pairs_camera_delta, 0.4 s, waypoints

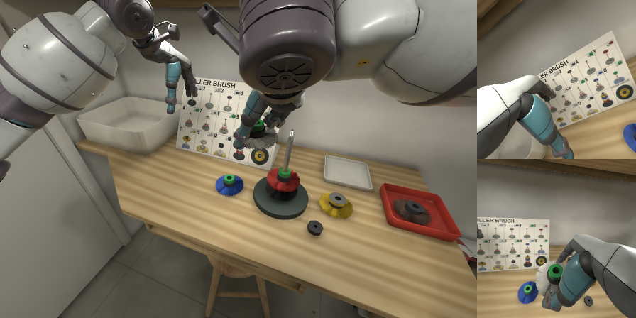R 42 -59 418, -30 54 79, 70 -44 56, 58, tips 22 4 154, 22 110 155, 9 56 78. L -174 -187 605, 0 80 60, -25 58 -77, 119, tips 22 14 152, 30 -130 154, 6 -130 154. Camera 1256, 0 -80 -60

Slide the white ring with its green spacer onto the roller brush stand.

R: position x=+89 y=-36 z=+34 grip=-16 thumb thumb_x=+1 thumb_y=+21 thumb_z=+0 index index_x=+2 index_y=-19 index_z=+0 middle middle_x=+0 middle_y=+0 middle_z=+0 | L: position x=+1 y=+0 z=+1
